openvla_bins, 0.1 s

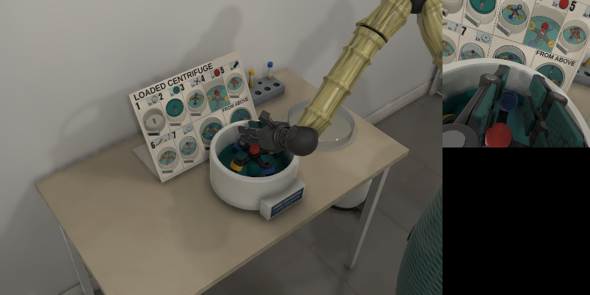R 86 -48 1454, -54 -12 83, 79 -42 46, 29. Base. Camera 1146, 1 -72 -69

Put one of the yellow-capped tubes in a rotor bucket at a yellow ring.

135 112 126 123 128 123 66 128 128 128
